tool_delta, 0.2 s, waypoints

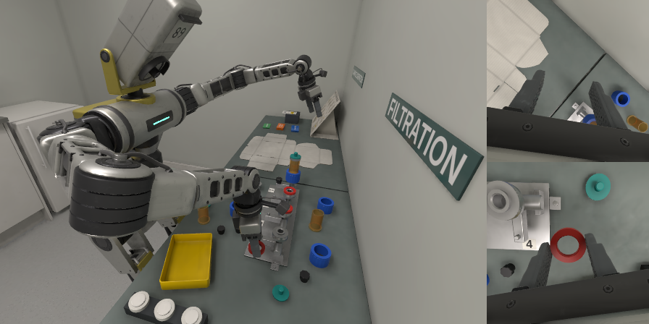R 41 484 442, 18 98 -1, -5 0 -100, 45. L 316 264 982, 41 91 9, 20 0 -98, 60. Base. Camera 594, 1 46 89, 100 -1 0

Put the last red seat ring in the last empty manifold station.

R536462487500500500494 B500500500
